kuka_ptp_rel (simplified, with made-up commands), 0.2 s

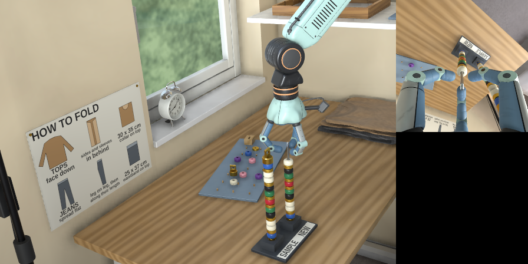R joints -48 19 111 -7 46 -40, 294 329 230, 0 0 -100, -5 100 0, 27, tips 0 -22 132, 18 10 132, -19 10 132. Torso joints 283. Base. Camera -259 1373 817, 57 -72 -40, -80 -59 -10

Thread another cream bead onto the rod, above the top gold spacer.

PTP_REL {A1 0.22, A2 -3.20, A3 -2.60, A4 0.60, A5 5.65, A6 0.83}
GRIP(34.2)
